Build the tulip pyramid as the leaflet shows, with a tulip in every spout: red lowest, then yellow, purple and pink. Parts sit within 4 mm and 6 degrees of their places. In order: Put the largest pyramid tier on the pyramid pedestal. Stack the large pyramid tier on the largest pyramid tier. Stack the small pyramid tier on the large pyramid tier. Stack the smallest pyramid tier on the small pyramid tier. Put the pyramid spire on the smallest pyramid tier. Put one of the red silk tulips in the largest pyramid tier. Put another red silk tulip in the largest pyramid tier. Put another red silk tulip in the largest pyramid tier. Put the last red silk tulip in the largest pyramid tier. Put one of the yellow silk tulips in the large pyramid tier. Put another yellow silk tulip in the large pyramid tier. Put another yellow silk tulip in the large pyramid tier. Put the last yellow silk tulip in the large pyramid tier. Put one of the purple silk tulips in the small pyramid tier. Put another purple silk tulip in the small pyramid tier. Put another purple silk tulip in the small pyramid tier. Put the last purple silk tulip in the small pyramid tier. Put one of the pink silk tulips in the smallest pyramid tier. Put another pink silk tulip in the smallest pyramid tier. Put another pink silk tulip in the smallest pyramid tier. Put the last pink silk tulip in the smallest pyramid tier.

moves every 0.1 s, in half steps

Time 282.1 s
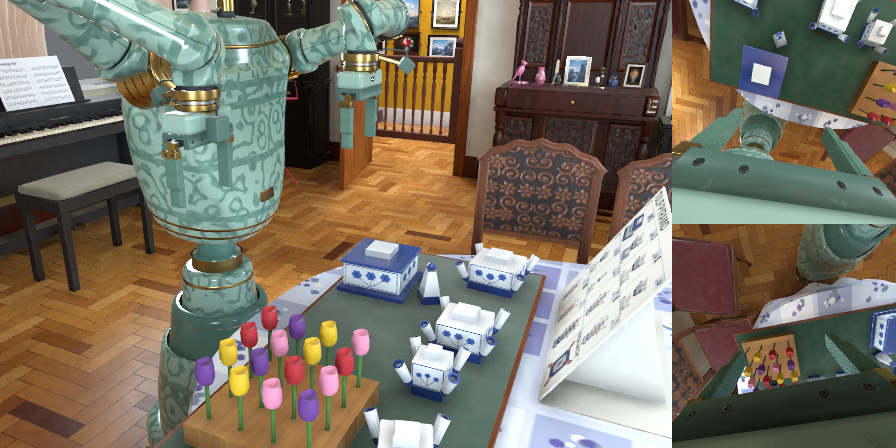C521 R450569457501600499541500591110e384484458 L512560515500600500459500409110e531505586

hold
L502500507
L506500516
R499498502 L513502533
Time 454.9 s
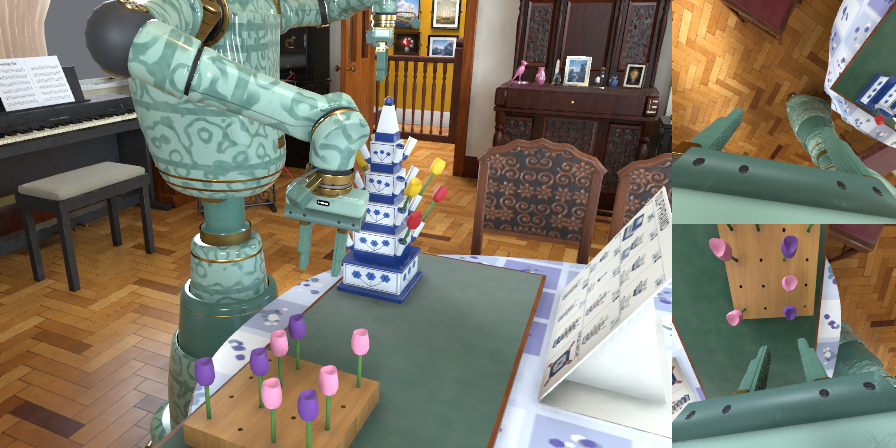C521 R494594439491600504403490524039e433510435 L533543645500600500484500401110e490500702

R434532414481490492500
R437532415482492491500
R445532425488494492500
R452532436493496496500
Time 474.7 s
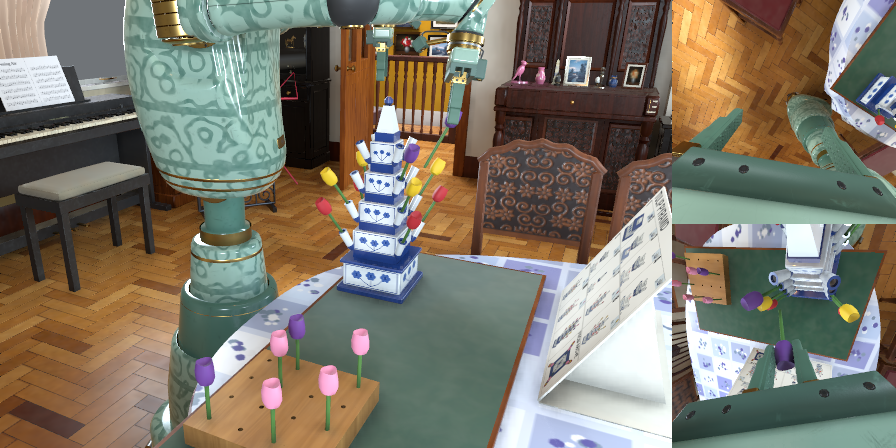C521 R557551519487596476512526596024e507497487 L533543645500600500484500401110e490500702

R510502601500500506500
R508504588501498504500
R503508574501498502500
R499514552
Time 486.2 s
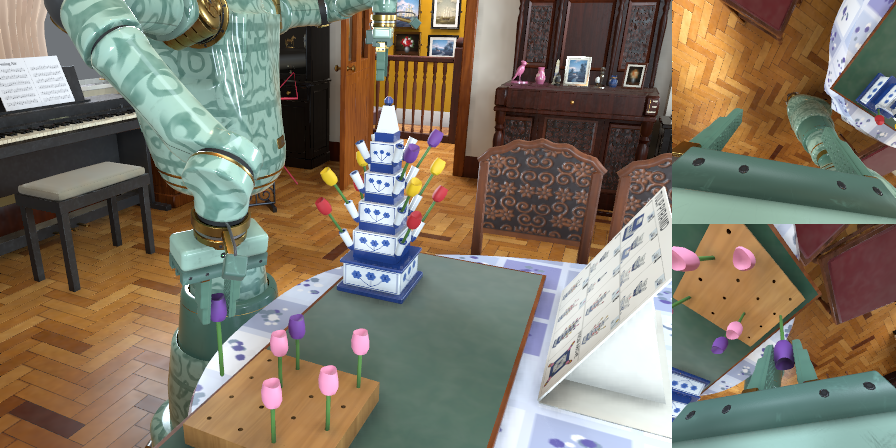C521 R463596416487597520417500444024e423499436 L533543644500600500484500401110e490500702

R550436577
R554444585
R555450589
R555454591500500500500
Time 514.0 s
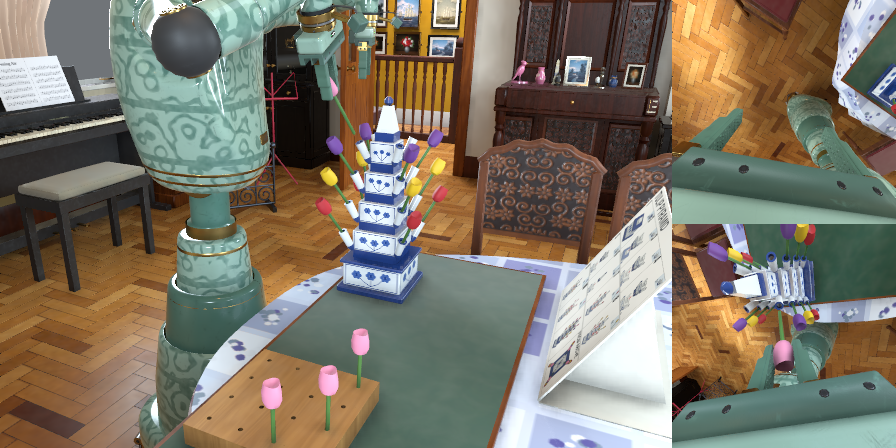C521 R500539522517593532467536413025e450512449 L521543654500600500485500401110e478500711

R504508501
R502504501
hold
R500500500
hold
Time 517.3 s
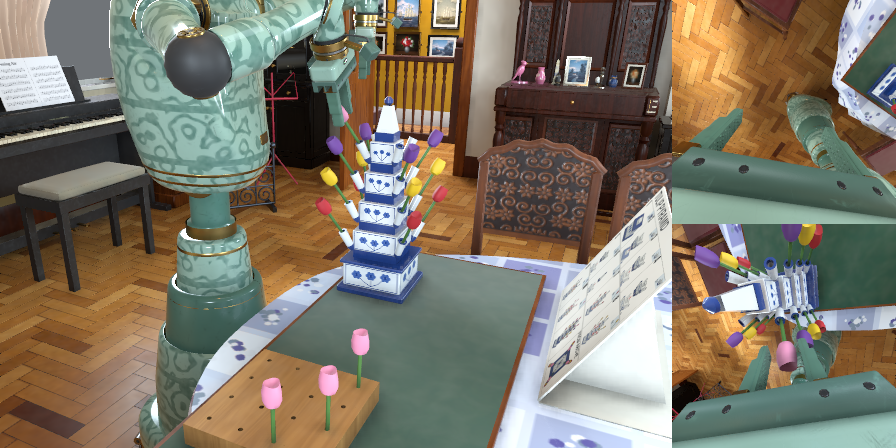C521 R505550524519593531467536413039e453520452 L521543654500600500485500401110e478500711

R476462491
R469448487
R466444482501506502500
R469450476503514503500
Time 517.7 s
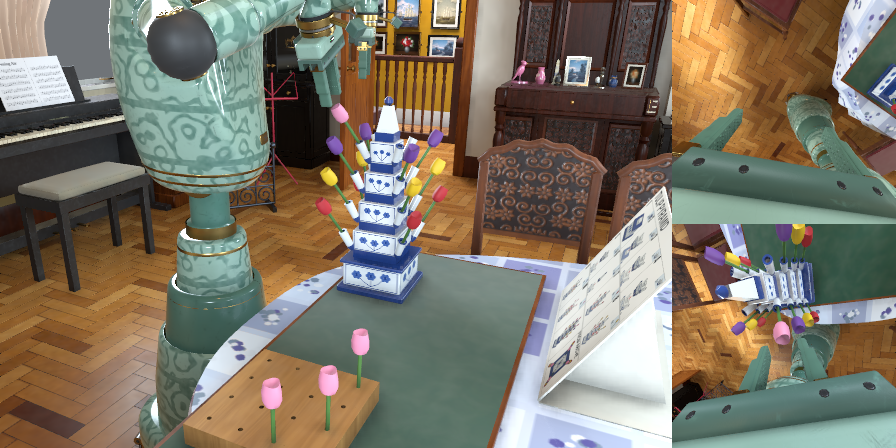C521 R499539521520593531464536414039e449513449 L521543654500600500485500401110e478500711

R480462469505520506500
R488478461507526506500
R498494456508532509500
R506506452508534509500
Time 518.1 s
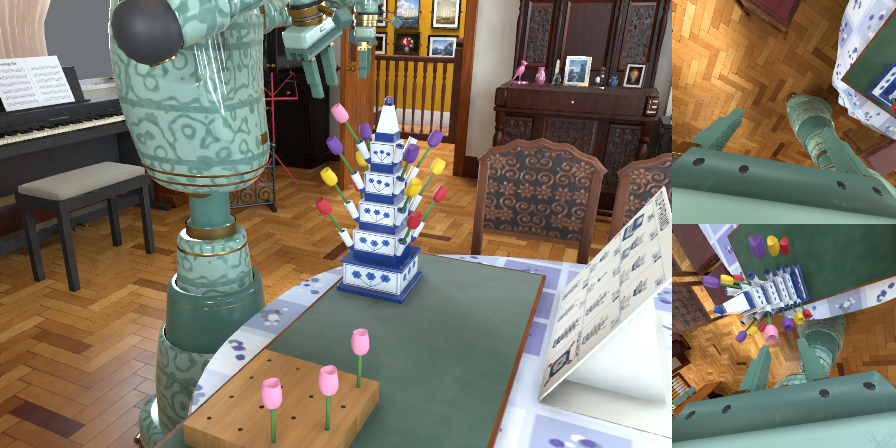C521 R497536513522592532445538426039e439508446 L521543654500600500485500401110e478500711

R511514449508536509500
R511520447506538508500
R511524447506536508500
R514528446506536508500
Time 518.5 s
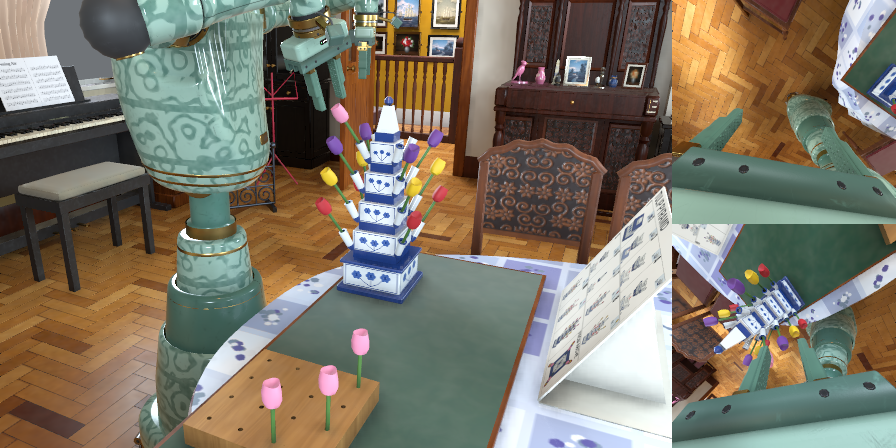C521 R500540501524592531426538445039e429506444 L521543654500600500485500401110e478500711

R514530444508536509500
R514530444508538507500
R514532444507538506500
R512532443506536508500
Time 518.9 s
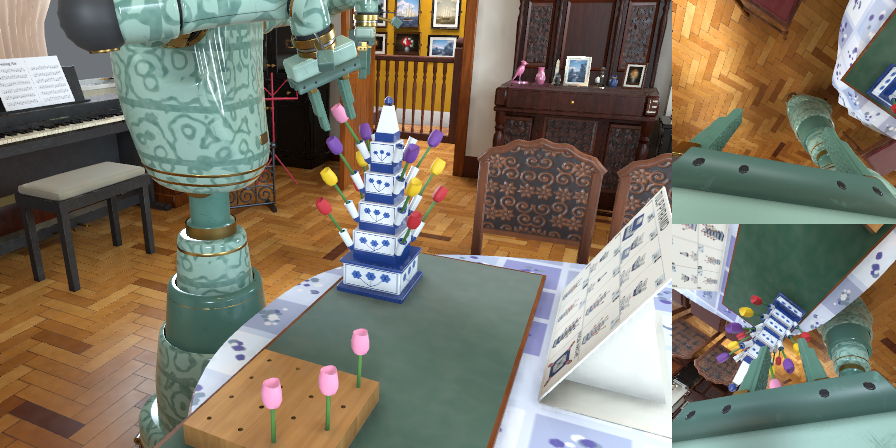C521 R504547489527592529412536470039e423504444 L521543654500600500485500401110e478500711

R512534443506536508500
R513534441507538506500
R513536441507538506500
R513536441507538506500
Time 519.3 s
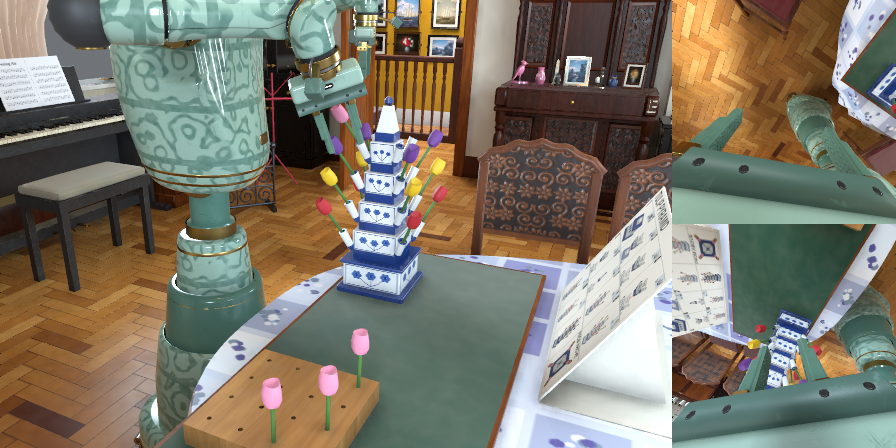C521 R506555477530592527405532497039e420503444 L521543654500600500485500401110e478500711

R512536443508536507500
R512536443508536507500
R510538445506538508500
R508538444506538508500
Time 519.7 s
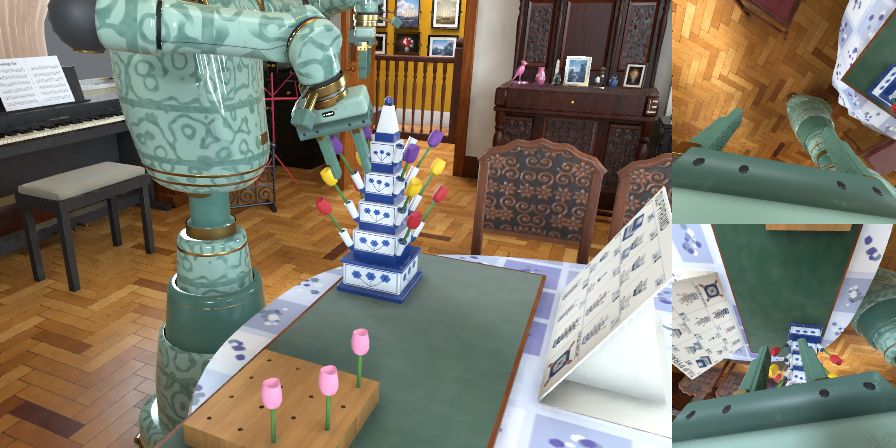C521 R509563465532592524407526525039e420504444 L521543654500600500485500401110e478500711

R509538442507536506500
R509540442507536506500
R506540443507538506500
R506540445507538506500
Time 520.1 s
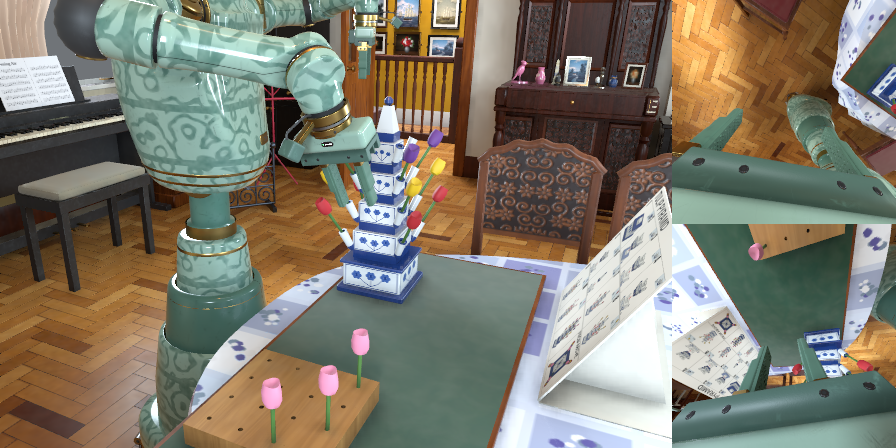C521 R511572452533592520416519551039e421506444 L521543654500600500485500401110e478500711

R504540445507538506500
R503542447507536506500
R503542447507536506500
R503544449507538506500
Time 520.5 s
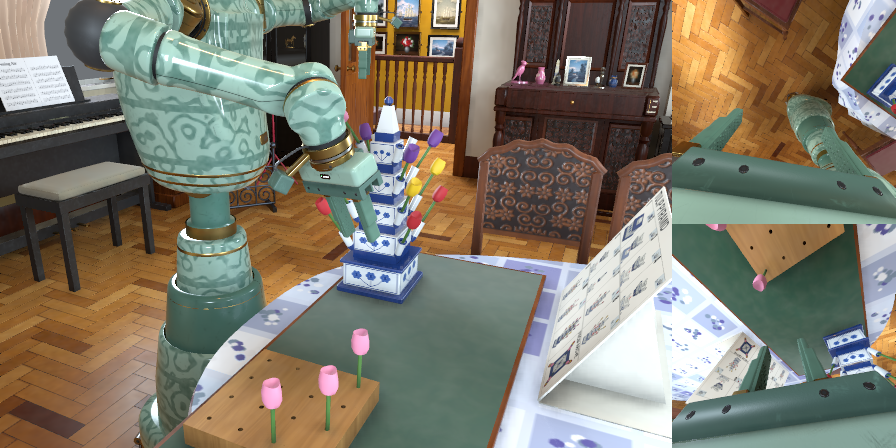C521 R512581441533593517432512572039e424510444 L521543654500600500485500401110e478500711

R501546452507538506500
R500548456508536507500
R500552458508536507500
R499558460507536506500
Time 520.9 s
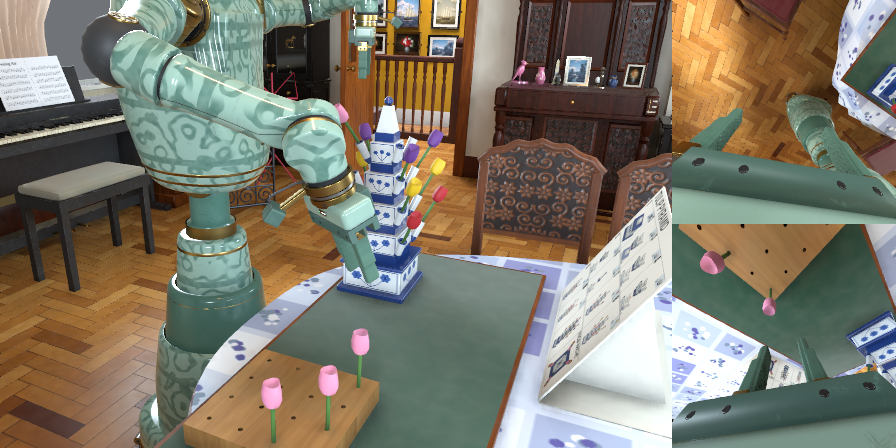C521 R512592431533593514453503588039e428515445 L521543654500600500485500401110e478500711

R499562466505530506500
R500562473503522503500
R499556483501514502500e522524509
R500546492
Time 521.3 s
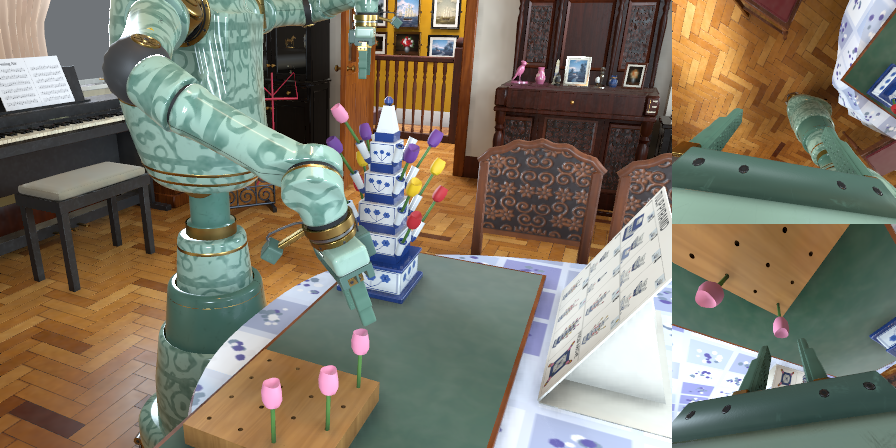C521 R512605426532594512466500594039e433522447 L521543654500600500485500401110e478500711

R501530498500502500500
R498520499
R500510500
R499504502
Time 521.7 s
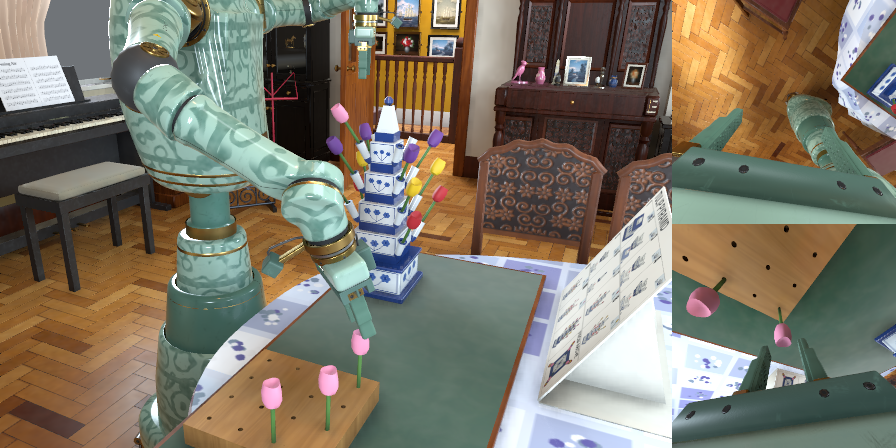C521 R512609426532594512467500594039e436524448 L521543654500600500485500401110e478500711

R500502500
hold
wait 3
R502502501
R506506502498500499500
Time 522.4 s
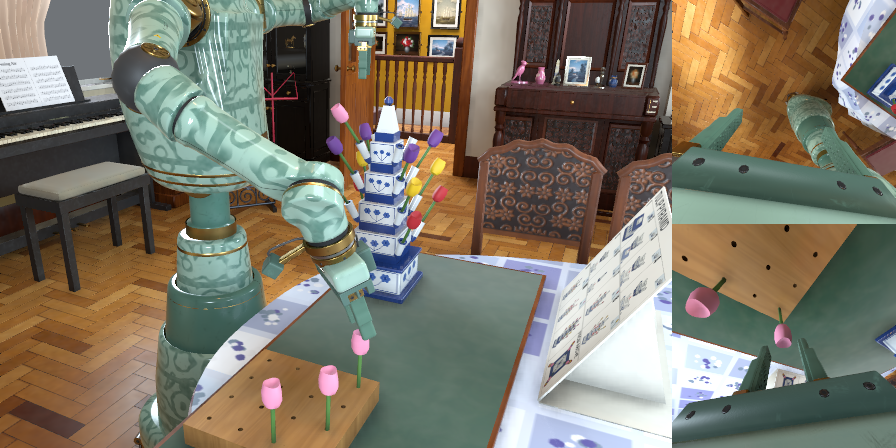C521 R512609426532594512467500594039e436525448 L521543654500600500485500401110e478500711

R508512502
R505518504
R503530503
R500540500
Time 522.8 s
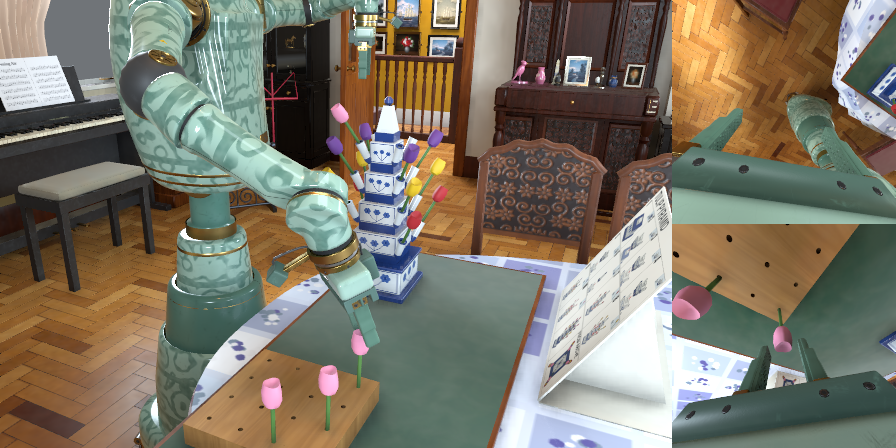C521 R513613427532594511467501594039e438528450 L521543654500600500485500401110e478500711

R500536500
R498526499
R498512499
hold
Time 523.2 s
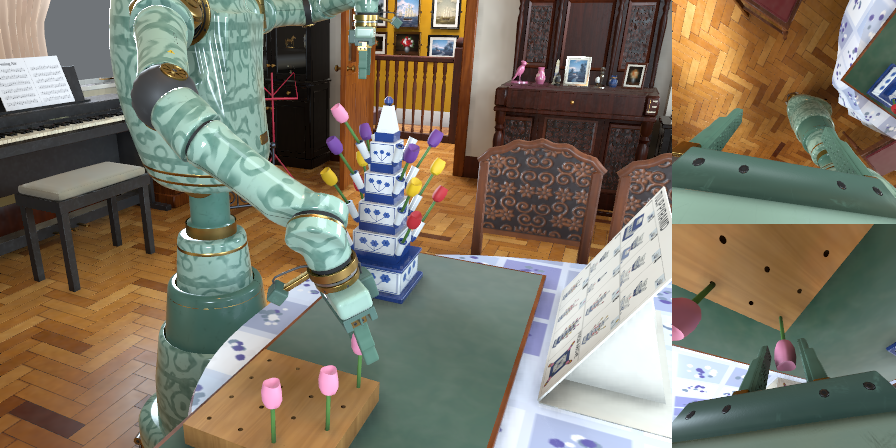C521 R513619427532594511467500594039e440532452 L521543654500600500485500401110e478500711

hold
R500500500498500501482
hold
R502500501500500500500
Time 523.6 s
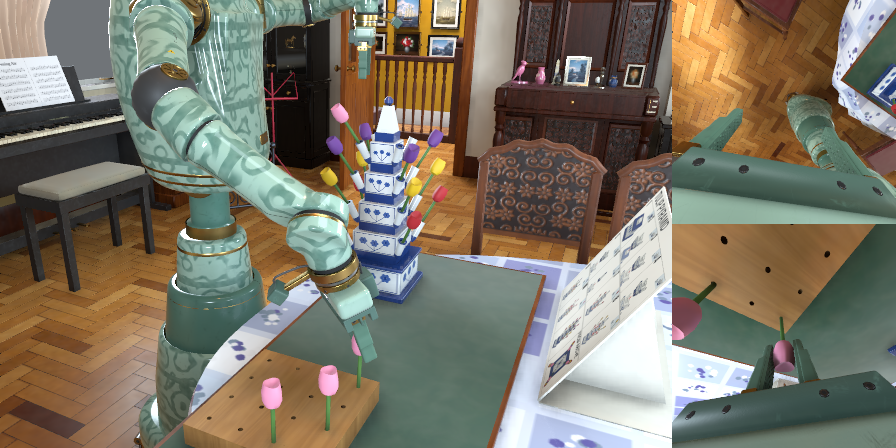C521 R513619426532594510467501594024e440531452 L521543654500600500485500401110e478500711

hold
R499500502
R499500502500500500495
hold
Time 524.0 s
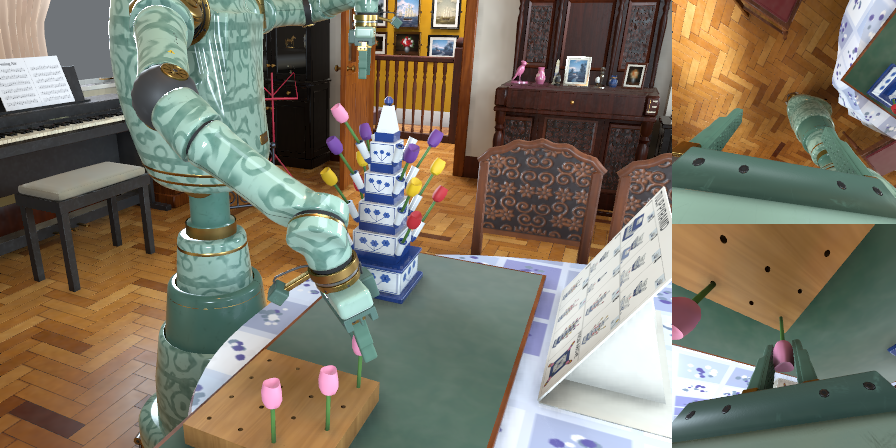C521 R513619427532594510467501594024e440532452 L521543654500600500485500401110e478500711

hold
R500488500
R500476500
R500454500
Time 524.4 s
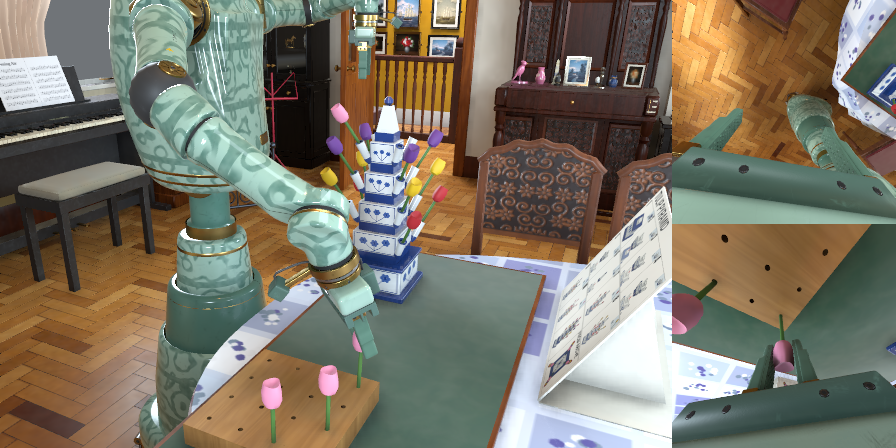C521 R514617427532594510467501594024e440530451 L521543654500600500485500401110e478500711

R499438504
R501426517
R503422532
R505420554500498500500
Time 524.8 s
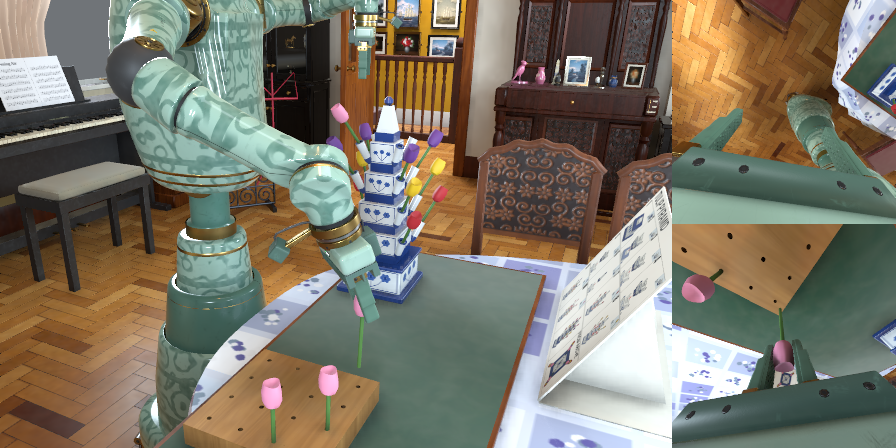C521 R514603430532594510467502594024e434521447 L521543654500600500485500401110e478500711

R508418573500496500500
R509420584498490501500
R508424588494486500500
R507428590491482502500
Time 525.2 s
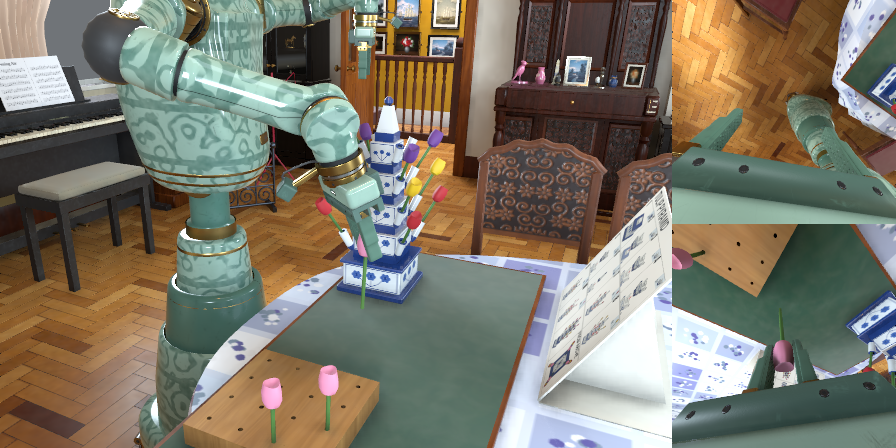C521 R515586446532594509462505592024e428513445 L521543654500600500485500401110e478500711

R506430592491480502500
R506430593489478501500
R504432593489476501500
R502432592489476501500
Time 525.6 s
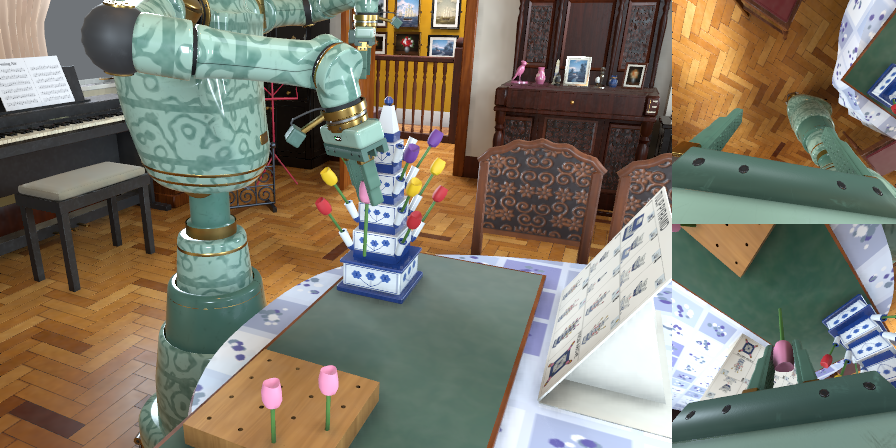C521 R516571466530595506448512585024e429511445 L521543654500600500485500401110e478500711

R500432592489478501500e538498505
R498432591489478503500e546496505
R496432593489476503500
R495434594487474502500
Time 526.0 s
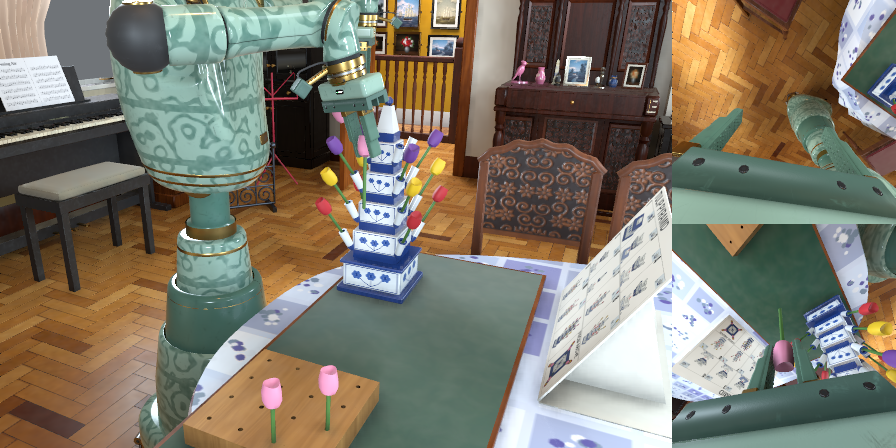C521 R516557485529596502435518574024e438511446 L521543654500600500485500401110e478500711

R495434594487474502500
R493436594486474504500
R493438596486472504500
R494442598486472504500
